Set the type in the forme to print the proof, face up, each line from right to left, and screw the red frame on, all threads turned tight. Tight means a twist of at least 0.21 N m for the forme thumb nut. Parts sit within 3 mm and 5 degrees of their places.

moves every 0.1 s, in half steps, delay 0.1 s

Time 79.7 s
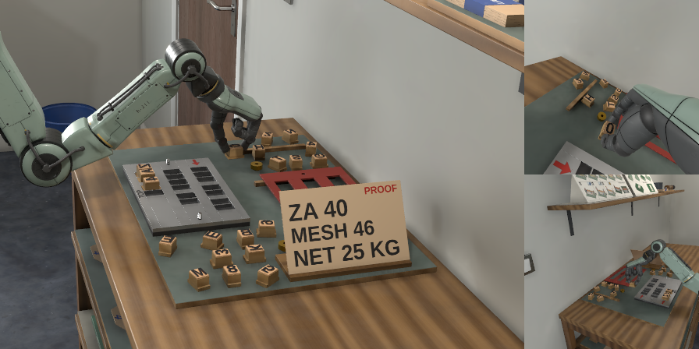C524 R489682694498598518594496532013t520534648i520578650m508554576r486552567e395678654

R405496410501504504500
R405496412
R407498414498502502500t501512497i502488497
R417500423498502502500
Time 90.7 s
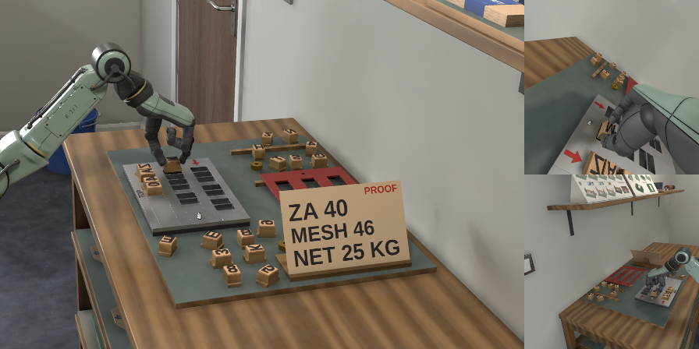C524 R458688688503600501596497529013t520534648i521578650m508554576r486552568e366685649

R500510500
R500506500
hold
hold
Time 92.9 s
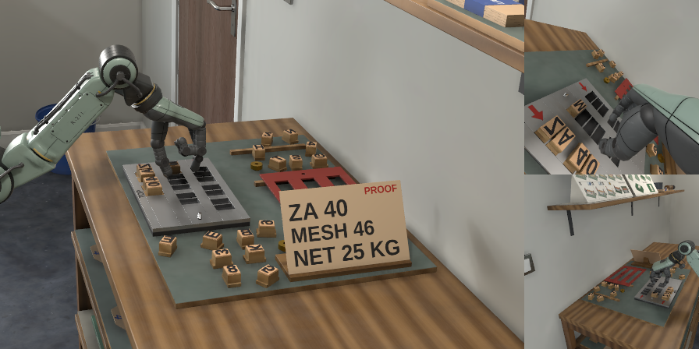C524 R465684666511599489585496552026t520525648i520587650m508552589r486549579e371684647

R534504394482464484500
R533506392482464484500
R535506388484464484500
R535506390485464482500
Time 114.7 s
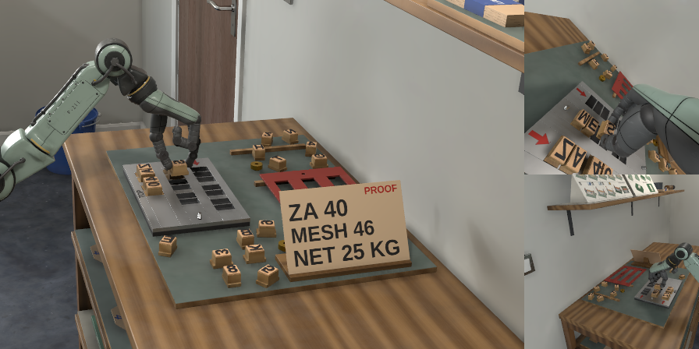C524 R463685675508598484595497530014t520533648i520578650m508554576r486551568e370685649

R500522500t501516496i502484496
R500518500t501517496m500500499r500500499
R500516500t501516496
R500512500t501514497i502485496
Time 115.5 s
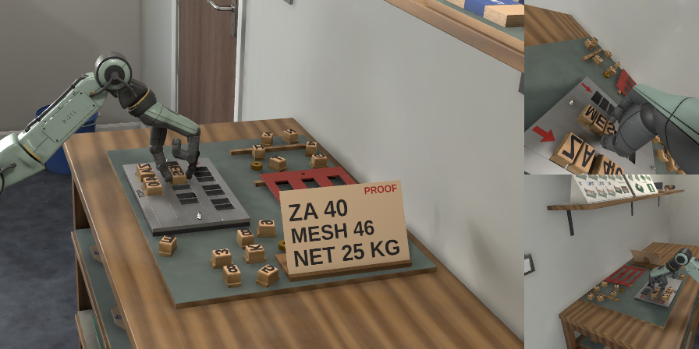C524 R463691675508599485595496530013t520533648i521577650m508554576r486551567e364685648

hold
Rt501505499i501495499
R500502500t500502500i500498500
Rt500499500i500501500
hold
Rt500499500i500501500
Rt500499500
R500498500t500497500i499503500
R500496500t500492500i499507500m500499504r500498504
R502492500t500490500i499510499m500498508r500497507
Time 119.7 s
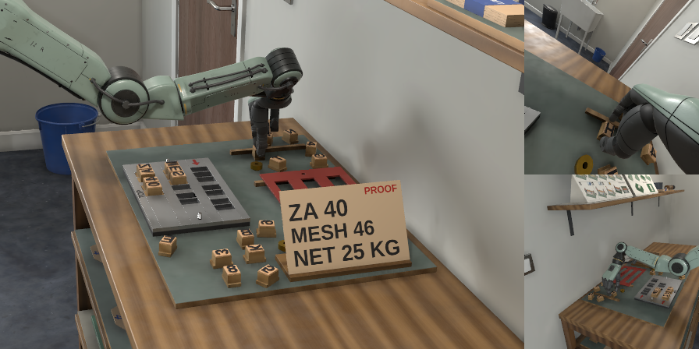C524 R505693724500600503485497599018t519531649i520584650m508552590r486548580e434647668

R500500500t500499500i500499500m501500500r501500500
Rt500503500i500497500m500500501
Rt500504499i500496499m500500501
Rt501517496i502483496m500500497r500501497
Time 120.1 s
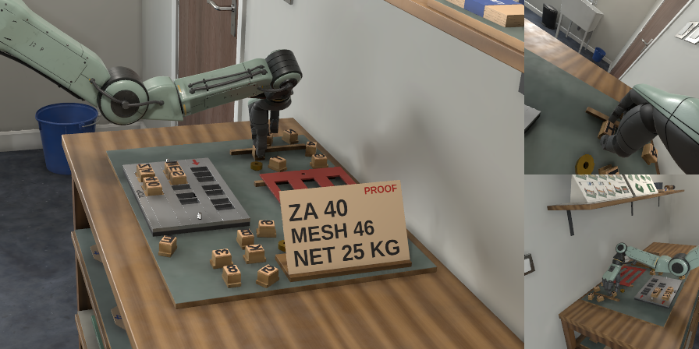C524 R505694724500600503485497599015t520532649i520580650m508552590r487548580e434647668

R500498500t503528491i505473491r499500496
R500484500t503529490i505472490m500500496
R500468498t503528491i504474491m500500496r500500497
R495458491500506500500t503525492i503476492m500500496r500500497
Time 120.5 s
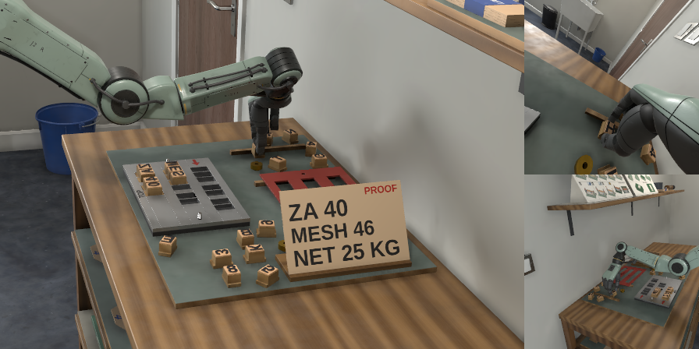C524 R505691724500600503485497599011t520535648i522578649m508552585r486548576e434647668

R485456482500514500500t503522493i503478493m500500496r500500497
R477468467500524500500t502519494i503481494m500500496r500501497
R470486456500532502500t502517495i502483495m500500496r500501497
R465494450500536502500t502515496i502485496m500500496r500501497
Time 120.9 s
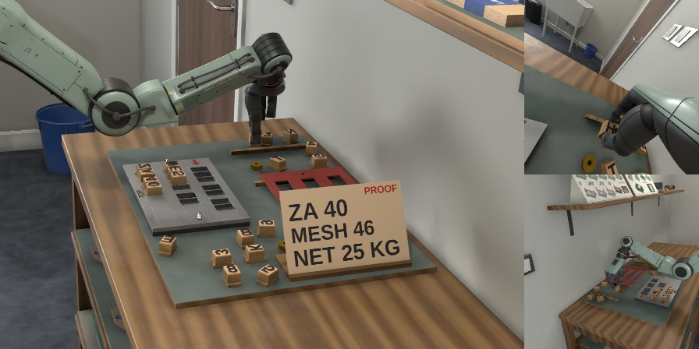C524 R502683719501600503498497600011t520535648i521578650m508553580r486549572e430652666

R460496445500540500500t502514496i502486496r500501497
R457498439500542500500t502513497i502487497m500501498
R455498438500544502500t501512497i501488497r500501498
R452498432498548502500m500501499r500502499
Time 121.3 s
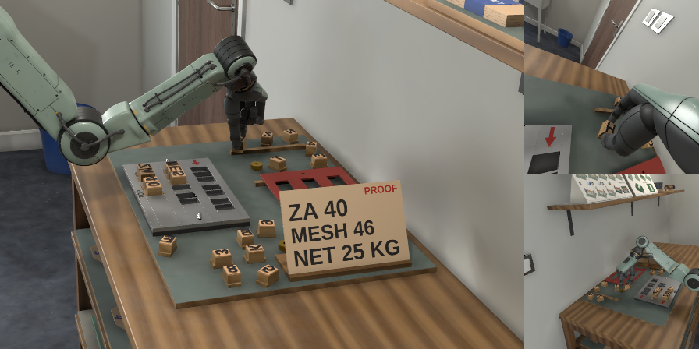C524 R493682707502600503529496596012t520535648i521578650m508553577r486550568e416666659

R447498427498554502500t501511497
R443498421498558500500i502489497
R437496412498564500500
R435496410500566502500i502488497
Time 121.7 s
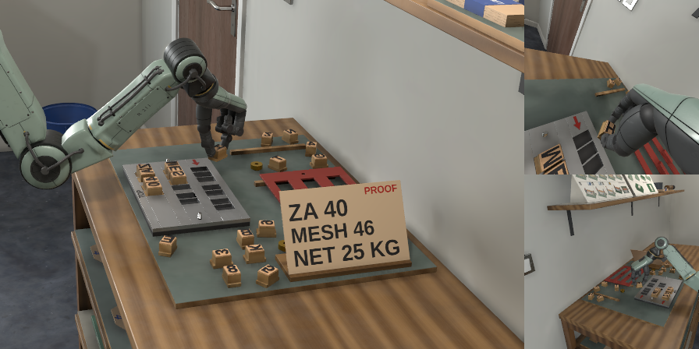C524 R481682690503600502566496575013t520535648i521578650m508554576r486552568e398677652

R440496415500562502500
R450500428498552502500t501513497i501487497
R461504441496542501500
R472506457496530501500
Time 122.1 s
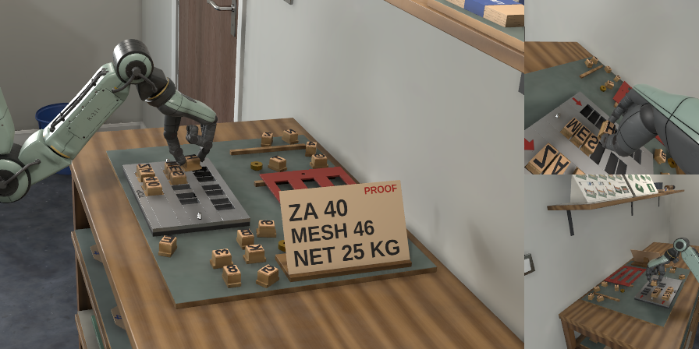C524 R468681673504600502592496540013t520535648i520578650m508554576r486552568e380683648

R485510476498518502500t501512497i502488496
R494512489498508502500t501511498i502489497
R499510496t501510497i501490497
R500506500498500500500t501512497i501488497
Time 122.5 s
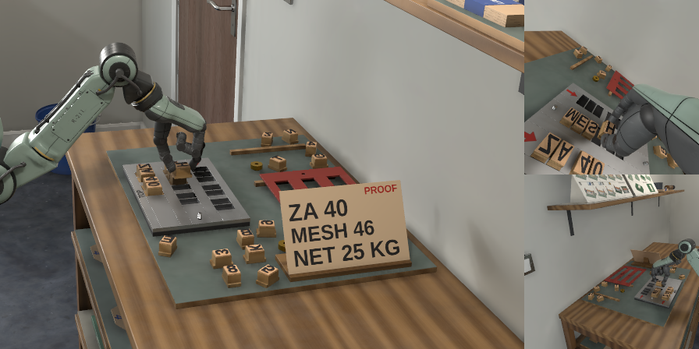C524 R465683668503600501596497529013t520534649i521578650m508554576r486552568e373684647

hold
Rt501513497i502487497
hold
hold
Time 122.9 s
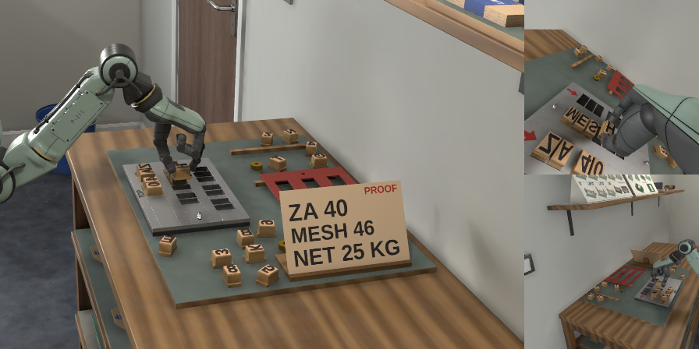C524 R465683668503600501596497529013t520534648i520578650m508554576r486552568e372684647

Ri502488497
Rt501511497
Ri501489497
Rt501510497i501490497
R500502500
R498510502502502500500
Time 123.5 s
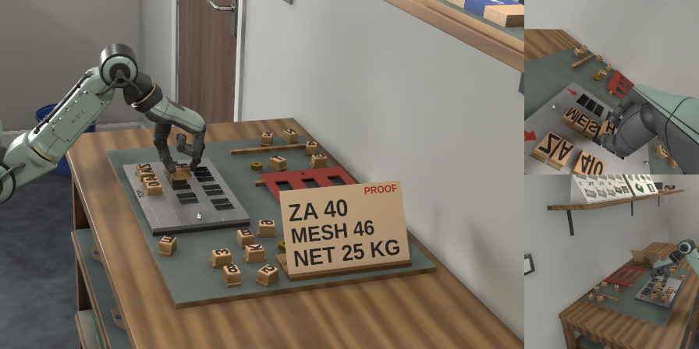C524 R465683668503600500596497529013t520534648i520578650m508554576r486552568e372684647

R498518502t501514496i502487496
R498522500t502517496i503484496
R498520500i503483495
R500518500t502518495
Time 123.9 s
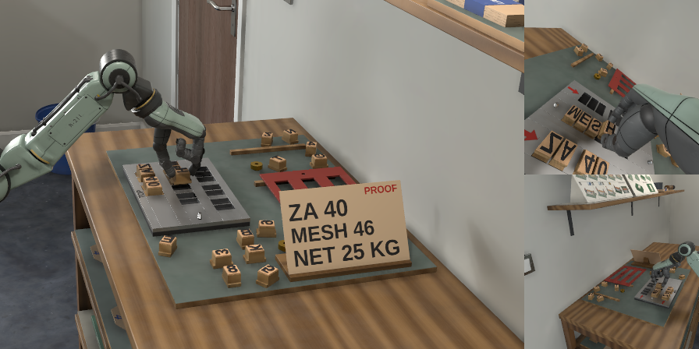C524 R465686668503600501596497528012t520534648i521578650m508554576r486552568e369685647

R500514500t502517496
R500512500t502515496i502484496
R500510500i502485496
Rt502514496i502486496
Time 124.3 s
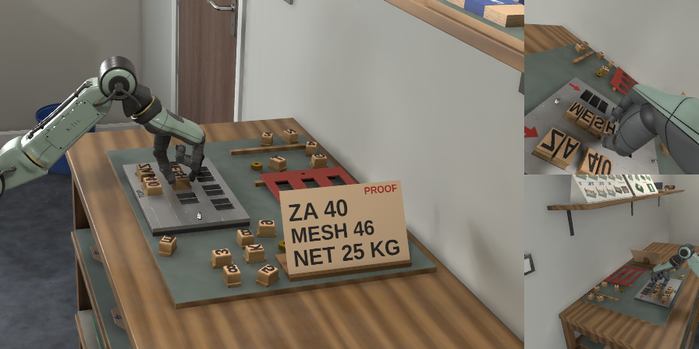C524 R465690668503600501596497528012t520535648i521578650m508554576r486552568e367685646

Rt501513497i501487496
Rt501512497i501488497
Rt501511497i501489497
Rt501506499i501494499
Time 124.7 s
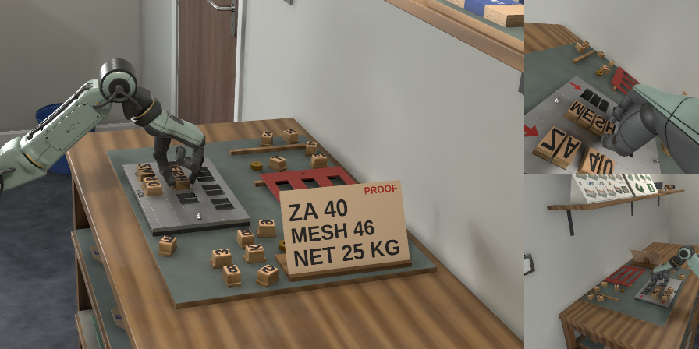C524 R465690668503600501596497528013t520534648i520578650m508554576r486552568e366685646

R500500500t500501500i500499500
R500502500t500499500i500501500
hold
R500498500t500499500i500501500
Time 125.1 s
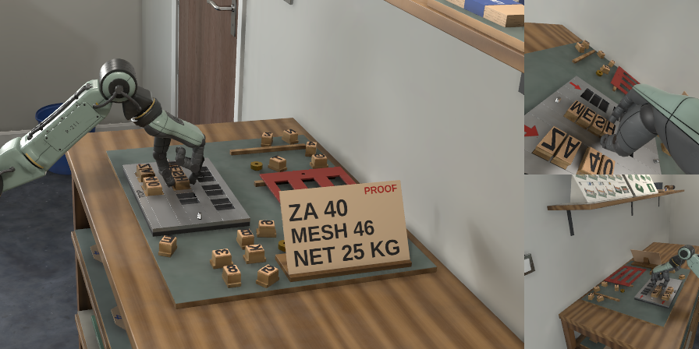C524 R465691668503600501596497528015t520533649i520580650m508554576r486552568e366685646

hold
R500498500t500496500i499504500
R500496500t500492500i499508500m500499506r500498505
R500490500t500491500i499509500m500499507r500497508
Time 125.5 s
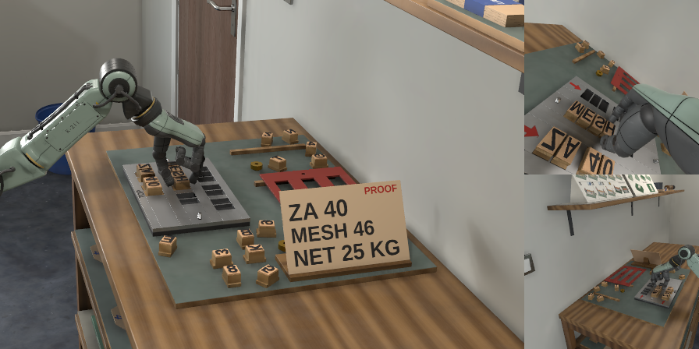C524 R465690668503600501596497528019t519530649i520583650m508554576r486552568e366685646

R500480500m500500507r500497508
R507472507498496500500m500500507r500499506
R521472519496490501500m500500506r500499504
R540480539492482497500t500499500m500500505r500500503
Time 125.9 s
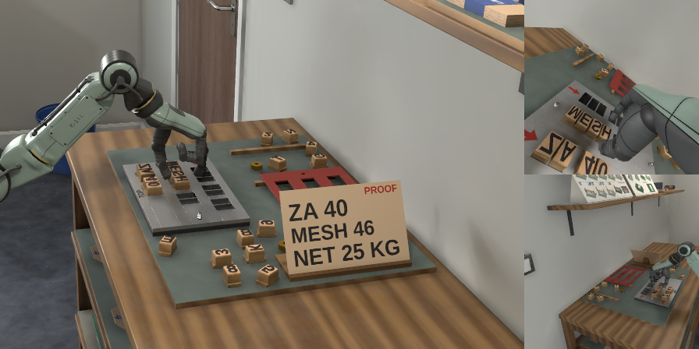C524 R466685669503600500595497530030t519523649i519590650m508553586r487549577e370685647

R563492560489472493500
R579500578487464492500r500500501
R589502589484460490500
R594502592484458488500
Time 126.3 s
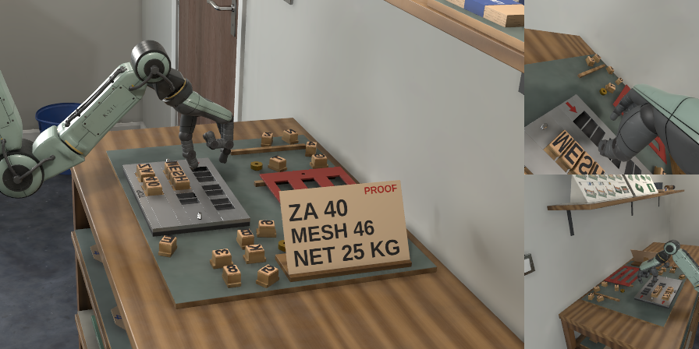C524 R481684683508599492586497551030t519522649i519591650m508553589r487548580e384682651

R594504592486456486500
R594504592488456484500
R594504592489456481500
R591504588491456481500
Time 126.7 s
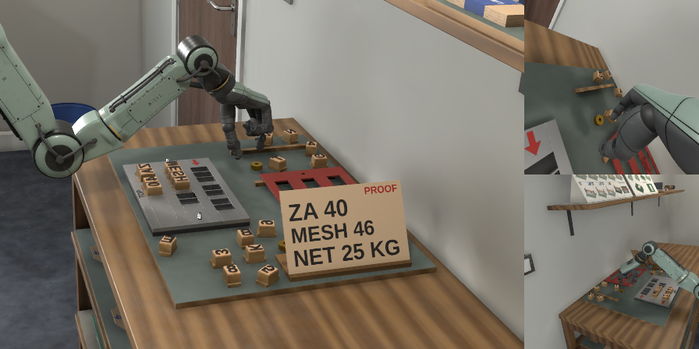C524 R502685703521597485564498576031t519522649i519591650m508553589r487548580e402674660

R589504587493458481500
R588504583495460480500
R581504576497462480500
R572504569498464482500
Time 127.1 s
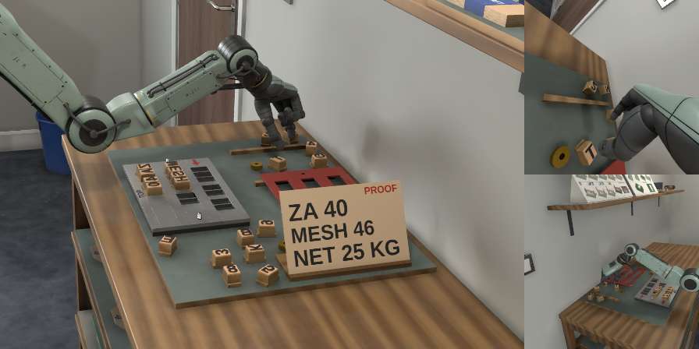C524 R522685721538592488537497593031t519522649i519591650m508553589r487548580e417663668

R563506558498470484500
R551508545500476486500
R530512526503486492500
R514514510501492496500
